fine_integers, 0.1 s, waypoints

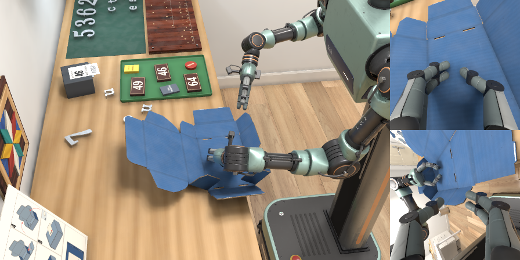R 363 -168 895, 29 78 -56, -12 -55 -83, 40, tips 0 -29 145, 12 28 147, -12 28 147. L 472 36 842, 4 -70 -72, -96 18 -22, 18, tips 0 17 144, 12 -18 147, -12 -18 147. Base. Camera 681 1046 1957, -9 -72 -69, -99 12 0
36290,-16758,89521,-21505,2956,-2503,4011,0,-2946,14537,1152,2786,14662,-1151,2765,14691,47163,3635,84179,15607,-20490,8644,1838,0,1745,14421,1151,-1773,14675,-1152,-1833,14666,0,0,0

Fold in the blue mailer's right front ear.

35099,-16614,86721,-21354,3851,-2132,4013,0,-2994,14546,1151,2797,14656,-1151,2775,14685,46989,3857,83179,15854,-20420,8449,1955,0,1904,14567,1151,-1761,14661,-1152,-1806,14649,14,24,0
